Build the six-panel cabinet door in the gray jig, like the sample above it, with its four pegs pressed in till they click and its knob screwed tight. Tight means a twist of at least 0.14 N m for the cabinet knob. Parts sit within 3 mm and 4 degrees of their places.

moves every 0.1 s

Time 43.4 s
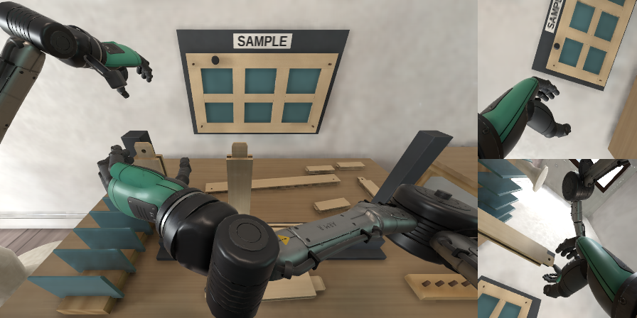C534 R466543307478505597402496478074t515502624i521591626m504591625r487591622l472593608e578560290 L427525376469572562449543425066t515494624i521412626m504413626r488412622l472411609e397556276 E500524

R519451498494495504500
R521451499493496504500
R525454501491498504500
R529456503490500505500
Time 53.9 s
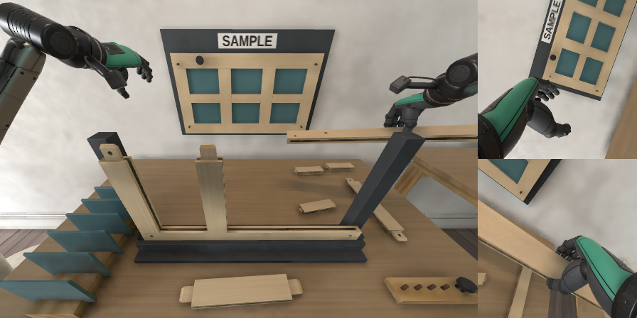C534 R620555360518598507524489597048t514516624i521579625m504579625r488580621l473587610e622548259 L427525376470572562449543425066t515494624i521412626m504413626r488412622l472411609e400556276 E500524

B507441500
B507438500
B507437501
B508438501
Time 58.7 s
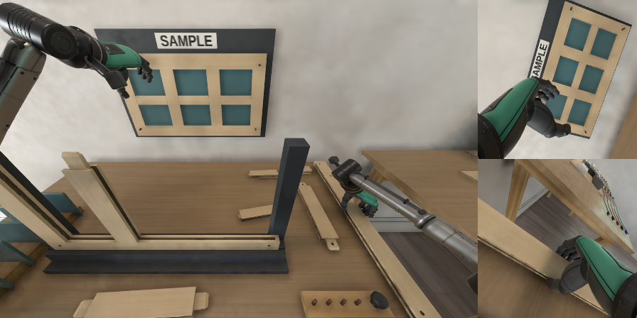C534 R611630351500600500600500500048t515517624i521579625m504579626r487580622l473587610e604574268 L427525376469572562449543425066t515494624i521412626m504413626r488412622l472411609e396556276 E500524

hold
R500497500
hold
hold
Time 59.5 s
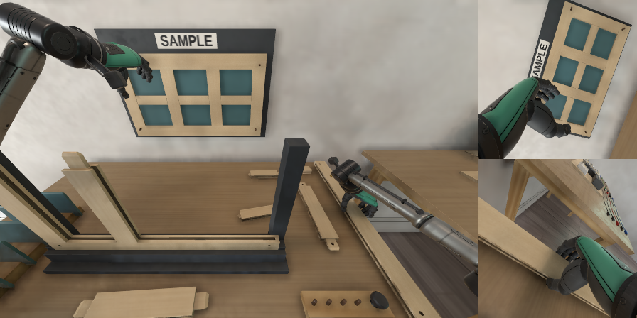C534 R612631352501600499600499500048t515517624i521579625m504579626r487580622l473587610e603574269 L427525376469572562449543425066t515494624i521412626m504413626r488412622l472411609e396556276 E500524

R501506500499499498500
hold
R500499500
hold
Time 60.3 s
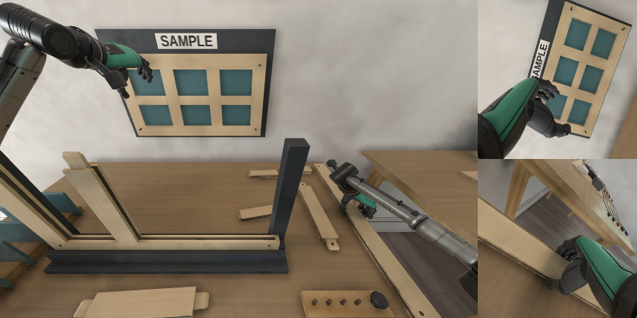C534 R613634352503600499600497501050t515515625i521580626m504580626r487580622l473587610e602575269 L427525376469572562449543425066t515494624i521412626m504413626r488412622l472411609e397556276 E500524

Rt500499500i500501500m500501500r500502500
Rt500499500i500502500m500502500r500502500l500502499
Rt500499500i500502500m500502500r500503500l500503499
Rt500494500i500505500m500505500r500505500l500507498
Rt500491500i500508500m500508500r500508500
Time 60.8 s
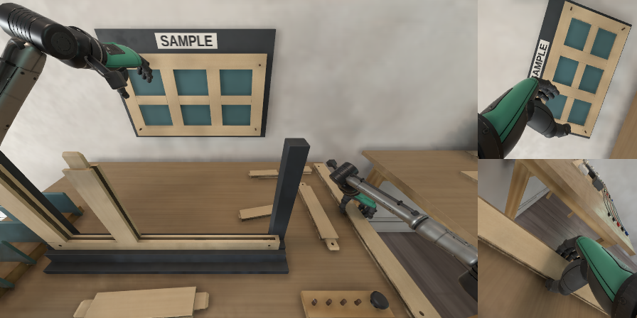C534 R612634352503600498600497501056t515512625i521583625m504583626r487584622l473589609e602575269 L427525376469572562449543425066t515494624i521412626m504413626r488412622l472411609e397556276 E500524

R500499499t500493500i500505500m500505500r500504500l499508497
Rt500497500i500501500m500501500l499504498
R500498500t500497500i500502500m500502500r500502499l500504498
R500491500l500502499
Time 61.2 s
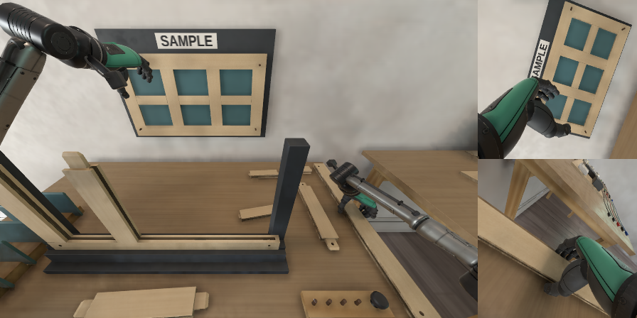C534 R612633352503600498600497501068t515505625i521588626m504588626r487589622l472596606e602575269 L427525376469572562449543425066t515494624i521412626m504413626r488412622l472411609e397556276 E500524

R499482500500499500500l500500501
R498478498500494500500l500497501
R497479496499489499500
R496485494498482498500l500497501
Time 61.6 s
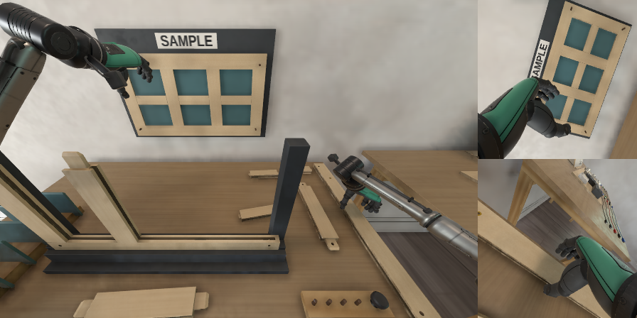C534 R612625351504600498599496509072t515503625i521590626m504590626r487591621l473593608e606573267 L427525376469572562449543425066t515494624i521412626m504413626r488412622l472411609e397556276 E500524

R493491493498475497500e521490481
R491494491498471497500
R490493491498469497500
R490492491498467497500l499503499
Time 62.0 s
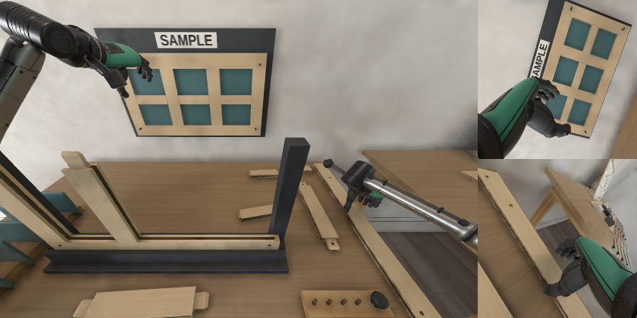C534 R608621348510599498587492550072t515503625i521590626m504590626r487591621l473589609e615568258 L427525376469572562449543425066t515494624i521412626m504413626r488412622l472411609e397556276 E500524

R489491491498467498500
R487490492497468498500
R486489493497468499500
R485488494496467499500
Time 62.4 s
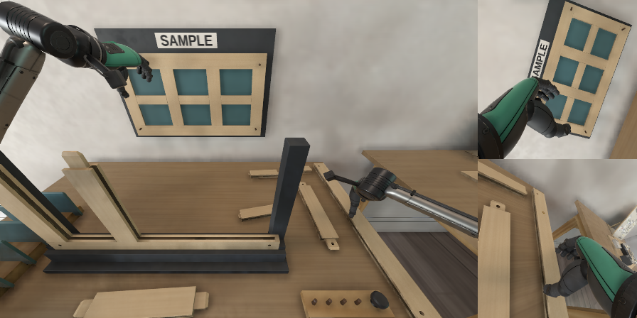C534 R603617344514599499552493585072t515503625i521590626m504590626r487591621l473591609e622561248 L427525376469572562449543425066t515494624i521412626m504413626r488412622l472411609e397556276 E500524

R485487494496467500500
R485486495496468500500
R484486496495468500500
R484488497495468501500
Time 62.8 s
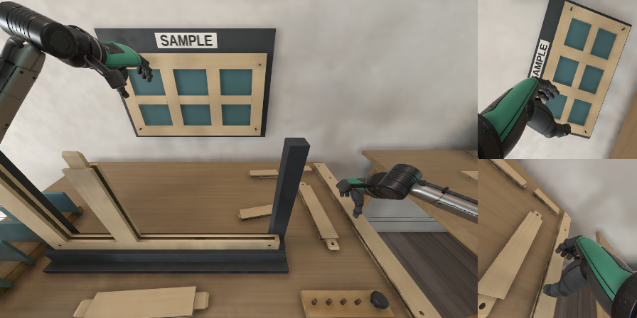C534 R596612342516599500505500600072t515503625i521590626m504590626r487591621l473591609e625556242 L427525376469572562449543425066t515494624i521412626m504413626r488412622l472411609e397556276 E500524

R485491499496468502500
R486494502497469502500
R487497503497470502500e498499507
R488500504497471502500
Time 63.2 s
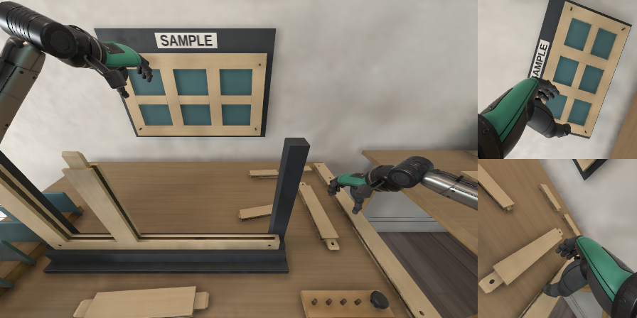C534 R589609342514599501459505591072t515503625i521590626m504590626r487591621l473591609e625554243 L427525376469572562449543425066t515494624i521412626m504413626r488412622l472411609e397556276 E500524

R489501506497471503500
R488505507497471503500
R489506509498470503500
R489508510498469504500
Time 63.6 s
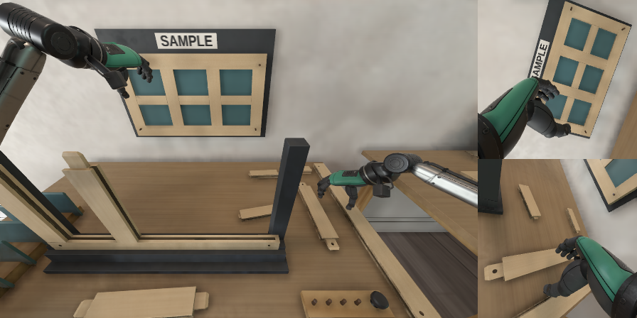C534 R584612346510600502424506564072t515503625i521590626m504590626r487591621l473591609e621559251 L427525376469572562449543425066t515494624i521412626m504413626r488412622l472411609e397556276 E500524

R490510512498468504500
R490511512498467504500
R489512512498468504500
R490519511499472503500
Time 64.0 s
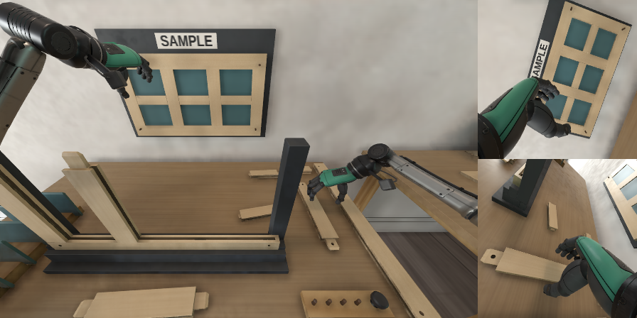C534 R580616350503600501404502526072t515503625i521590626m504590626r487591621l473591609e610566266 L427525376469572562449543425066t515494624i521412626m504413626r488412622l472411609e396556276 E500524

R492525509499477502500
R496522505499487501500
R499515502500496500500
R501507499
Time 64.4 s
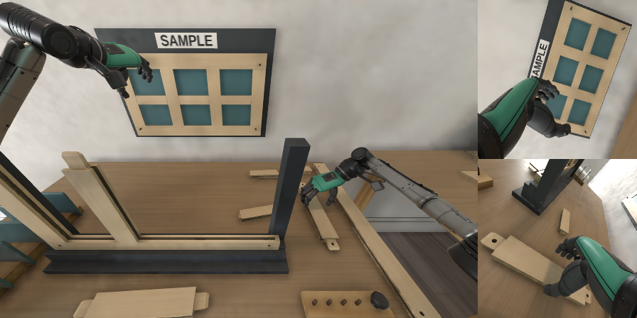C534 R577625353499600500400499499072t515503625i521590626m504590626r487591621l473591609e600568275 L427525376469572562449543425066t515494624i521412626m504413626r488412622l472411609e397556275 E500524

R500502499
hold
hold
hold
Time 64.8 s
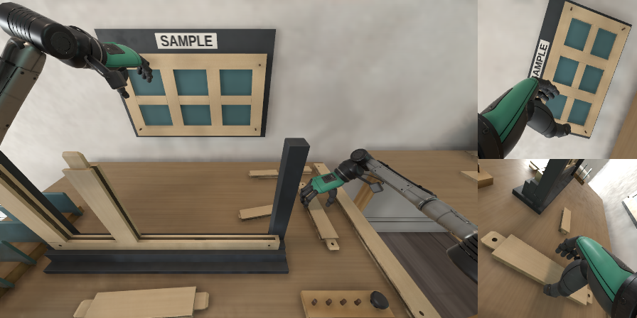C534 R577626353500600500400500499072t515503625i521590626m504590626r487591621l473591609e600568275 L427525376469572562449543425066t515494624i521412626m504413626r488412622l472411609e397556276 E500524

hold
R501500500
hold
hold
hold
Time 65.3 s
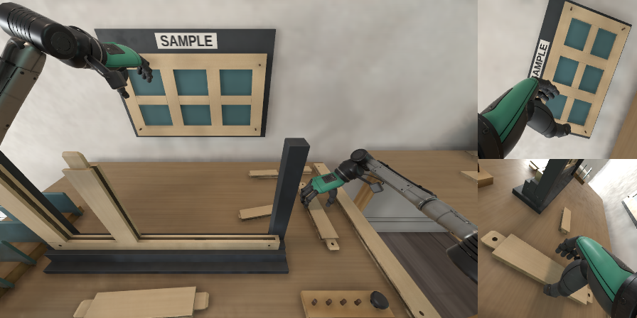C534 R577626353500600500400500499072t515503625i521590626m504590626r487591621l473591609e600568275 L427525376469572562449543425066t515494624i521412626m504413626r488412622l472411609e397556276 E500524

R501507500
R502514499t500502500i500498500m500498500r500496500l500498501
R501517499500500499500t500504500i500496500m500495500r500494500l500495500
R501515500i500496500r500494500l500496500
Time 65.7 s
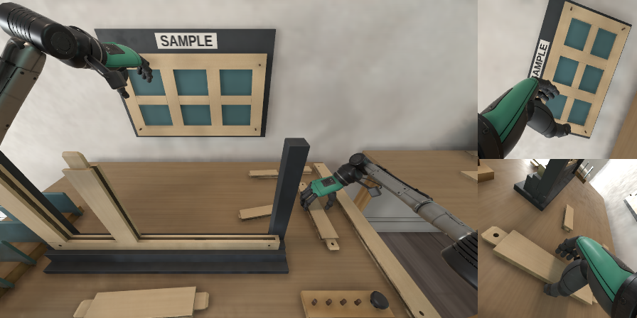C534 R577631353500600500400500499069t515505625i521588626m504588626r487587621l473588610e598570276 L427525376469572562449543425066t515494624i521412626m504413626r488412622l472411609e397556276 E500524

R501510500t500504500i500496500m500495500r500495500l500496500
Rt500504500i500495500m500495500r500495500l499495500
Rt500504500m500495500r500495500
R500499499t500504500i500495500m500494500r500495500l500496500
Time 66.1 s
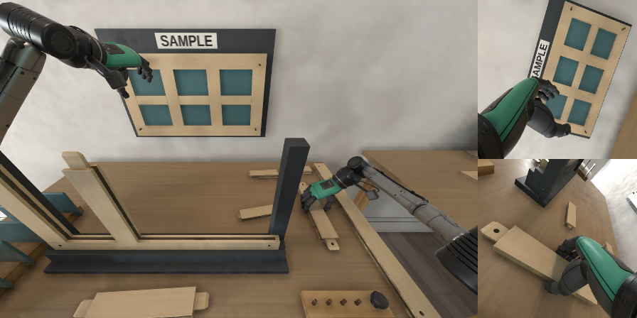C534 R578634353501600500400501499058t515509625i521583626m504582626r487581621l472581609e597571276 L427525376469572562449543425066t515494624i521412626m504413626r488412622l472411609e397556276 E500524

Rt500504500i500495500m500494499r500495500l500495500
Rt500504500i500495500m500494499r501500500l500495500
Rt500499500i500495500m500499500l500496500
Ri500495500r500502500l500495500
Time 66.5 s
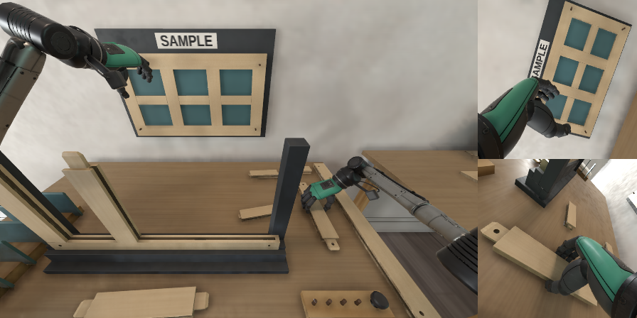C534 R578634353501600500400501499052t515511625i521578626m504578626r488579621l472576609e597571276 L427525376469572562449543425066t515494624i521412626m504413626r488412622l472411609e397556276 E500524

Rt500508499m500497499r500499500l500498500
Rt502526496i499490498m501493498r500497500
R500498500t503539490i499483496m501490497r500495500
R500492500t503541489i499480495m500489497r500495499
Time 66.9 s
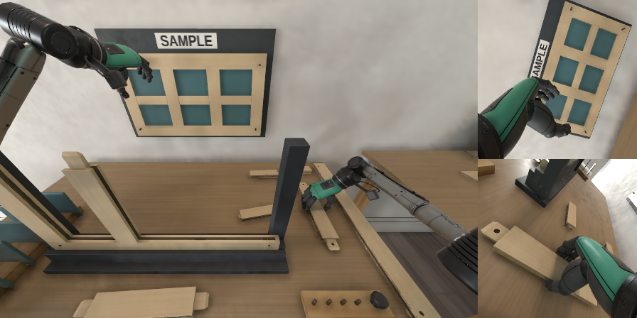C534 R578634353501600500400501499048t515514624i521577625m504577625r488578621l472574609e597571276 L427525376469572562449543425066t515494624i521412626m504413626r488412622l472411609e396556276 E500524

R501484499501500500500t503541488i500477494m500486496r500495499l500498500e509492497
R501475494503499500500r500494499
R503467486506499501500
R505463477511498502500
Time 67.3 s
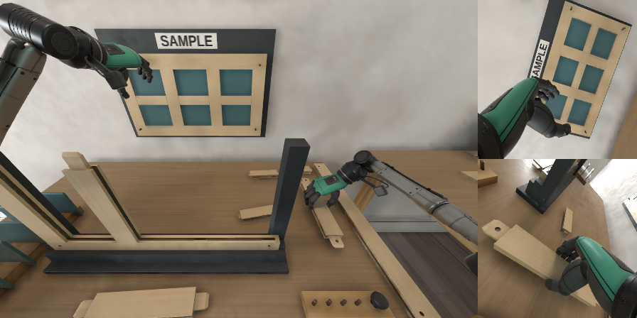C534 R578624350500600505400501498047t516514625i521576625m504576625r487577621l472572609e606568270 L427525376469572562449543425066t515494624i521412626m504413626r488412622l472411609e397556275 E500524

R506461469515498502500
R507461466516498502500
R506462467515497503500
R504471475511497503500
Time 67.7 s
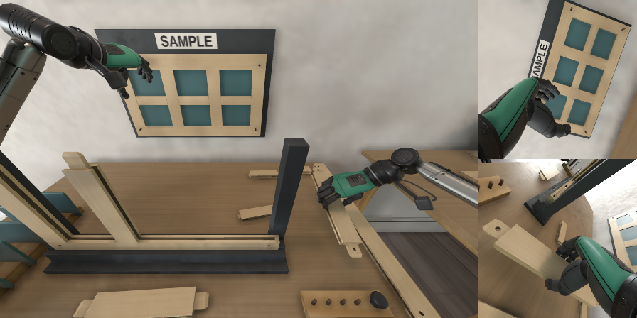C534 R581608338498596528400499495047t516514625i521576625m504576625r487577621l472572609e622560249 L427525376469572562449543425066t515494624i521412626m504413626r488412622l472411609e396556276 E500524

R502482485507499502500
R501492493
R500497498501499500500t501541487i499478495m501487497
hold
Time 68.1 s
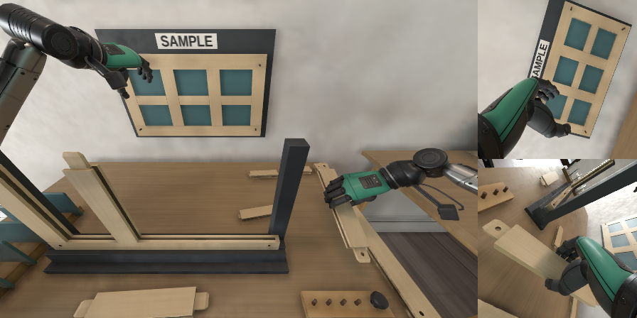C534 R581603334496594534400498493047t516514625i521576625m504576625r487577621l472572609e625556242 L427525376469572562449543425066t515494624i521412626m504413626r488412622l472411609e397556276 E500524

R500499500500500500500
hold
R501494499e500496499 L500494498e502497500
R501486500e498494498 L500486498e504491500
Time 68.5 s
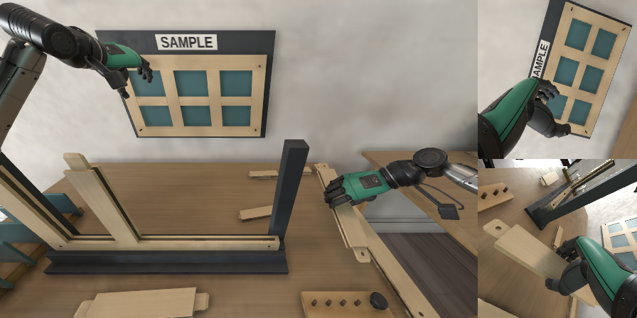C534 R581602334496594534400498493047t516514624i521576625m504576625r487577621l472572609e625557242 L427525376469572562449543425066t515494624i521412626m504413626r488412622l472411609e397557276 E500524

R500479500501500500500t500540488r501495499e497492498 L500479498501500500500e505483498
R500475498e496491498 L500474498e506479498
R500472499e495490499 L500472498e507477499
R500476499e495489500 L499477499e506479498
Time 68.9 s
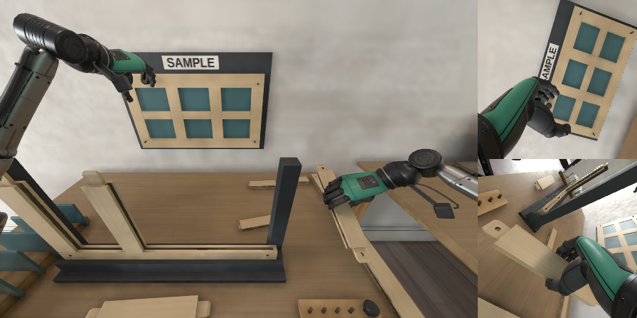C531 R581601339496594535400498493047t516514624i521576625m504576625r488577621l472572609e623563247 L427523381469572563449543426066t515494624i521412626m504413626r488412622l472411609e399558281 E500524

R499480500500500500500e495488499 L500481500e504480497
R499481500e495488500 L500482501e504480496
R500480500e495487500 L500481500e504479496
R500479500e495486500 L500480500e504479497
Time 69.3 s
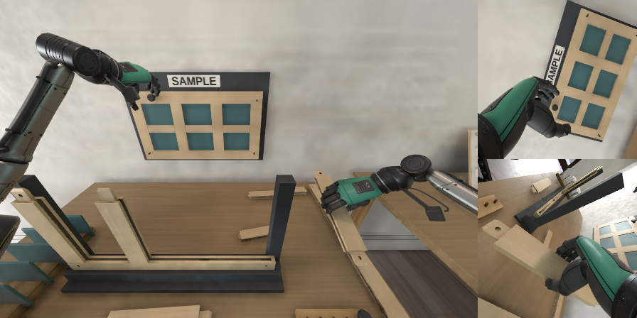C529 R581604344496594535400498493047t516514624i521576625m504576625r488577621l472572609e621568251 L427525385469572562449543425066t515494624i521412626m504413626r488412622l472411609e401560284 E500524

R500479499e495487500 L500480500e504479498
R500481500e494488500 L499481500e504480498
R499481500e493488501 L500481500e504480497
R500481500t499540488e493488501 L500483501e504480497
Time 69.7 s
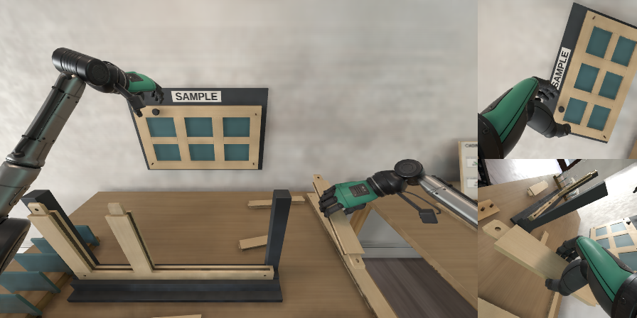C527 R581605347496594535400498493047t516514624i521576625m504576625r488578621l472572609e619573255 L427527389469572562449543425066t515494624i521412626m504413626r488412622l472411609e403561286 E500524

R500487499e493490500 L500488501e503483497
R500493499e493498501 L499495501499500500500e503492498
R500498500
R500501500499500500500
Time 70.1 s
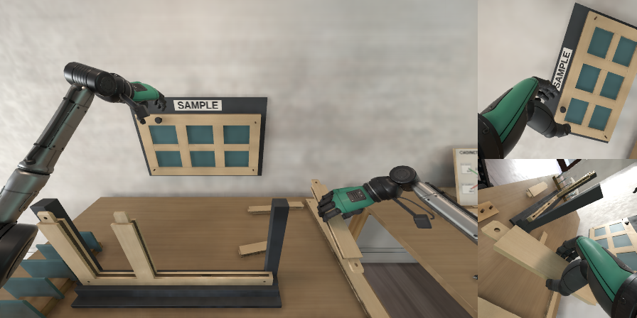C527 R581609349496594535400498493047t515514624i521576625m504577625r488578621l472572609e616577257 L427531391469572562449542425066t515494624i521412626m504413626r488412622l472411609e404562287 E500524

hold
hold
hold
B497501500
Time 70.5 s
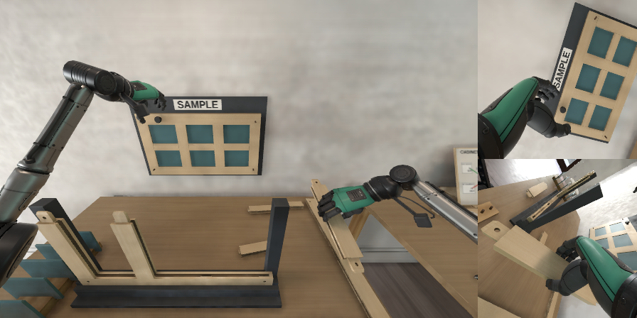C527 R581608349495594534400498493047t515514624i521576625m504577625r488578621l472572609e616577257 L427531391469572562449542425066t515494624i521412626m504413626r488412622l472411609e404562287 E500524

B490506500
R499497499 B481513500
B473519500
B466524500
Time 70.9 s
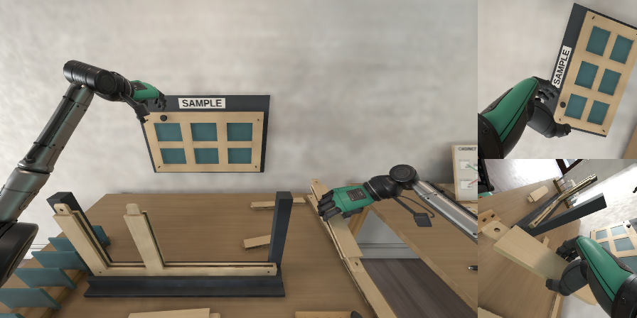C527 R581609349495594534400498493047t515514624i521576625m504577625r488578621l472572609e616577258 L427531391469573561449542425066t515494624i521412626m504413626r488412622l472411609e405561288 E500524

B460528499
B458529499
B458529500
B460527500
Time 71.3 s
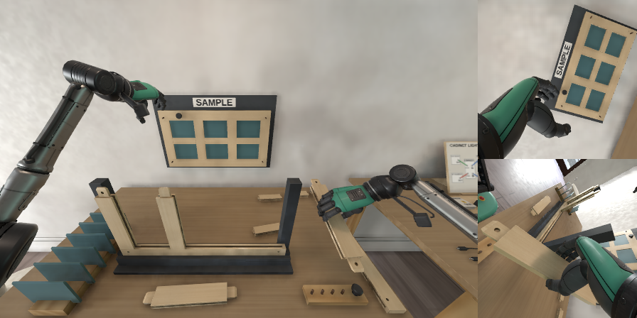C527 R581608349495594534400498493047t515514624i521576625m504577625r488578621l472572609e617577260 L427530391469572562449542425066t515494624i521412626m504413626r488412622l472411609e406562289 E500524

L501500501 B465524500
B471520500
B479515500
B488508500
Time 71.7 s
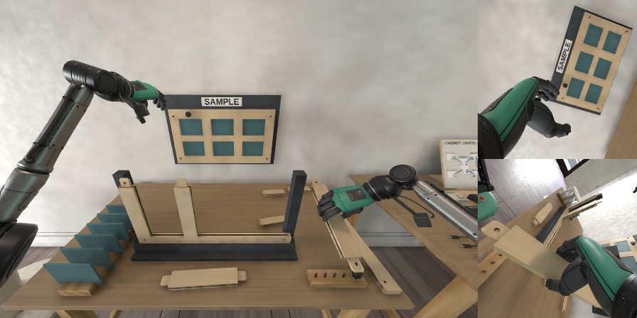C526 R581608349496594534400498493047t515514624i521576625m504577625r488578621l472572609e617577259 L427530391469572562449543425066t515494624i521412626m504413626r488412622l472411609e406562289 E500524

hold
hold
Rt501540488m500486497
hold
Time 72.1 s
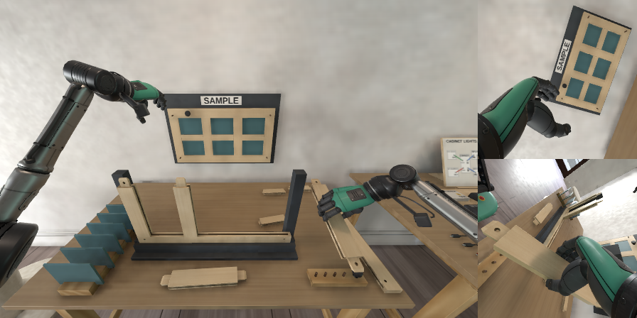C527 R581609349495594534400498493047t515514624i521576625m504576626r488578621l472572609e615577257 L427531391469572562449542425066t515494624i521412626m504413626r488412622l472411609e404562286 E500524

hold
R500492496505500501500
R503487494510500502500
R506481490516500504500
